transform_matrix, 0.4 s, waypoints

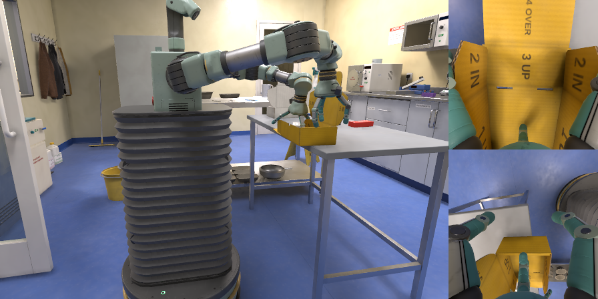R 563 -211 920, 9 0 -100, -78 62 -7, 105, tips 0 -61 147, 53 31 147, -52 30 146. L 593 137 827, 0 28 -96, 87 47 14, 142, tips 0 109 127, 95 -55 129, -95 -55 129. Base. Camera 9 -1133 1071, 17 95 -25, 98 -17 -1
right matrix: -0.622 -0.777 0.092 0.563 -0.781 0.625 -0.004 -0.211 -0.054 -0.074 -0.996 0.920; gripper: 0.105; thumb: 0.000 -0.061 0.147; index: 0.053 0.031 0.147; middle: -0.052 0.030 0.146
left matrix: -0.492 0.871 0.004 0.593 0.837 0.471 0.279 0.137 0.241 0.140 -0.960 0.827; gripper: 0.142; thumb: 0.000 0.109 0.127; index: 0.095 -0.055 0.129; middle: -0.095 -0.055 0.129
base: 0.000 0.000 0.000

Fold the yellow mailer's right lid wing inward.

right matrix: -0.620 -0.780 0.087 0.585 -0.783 0.622 -0.004 -0.236 -0.051 -0.070 -0.996 0.918; gripper: 0.106; middle: -0.052 0.031 0.146
left matrix: -0.487 0.873 -0.010 0.591 0.822 0.463 0.332 0.140 0.295 0.154 -0.943 0.815; thumb: 0.000 0.107 0.129; index: 0.096 -0.056 0.127; middle: -0.092 -0.050 0.132
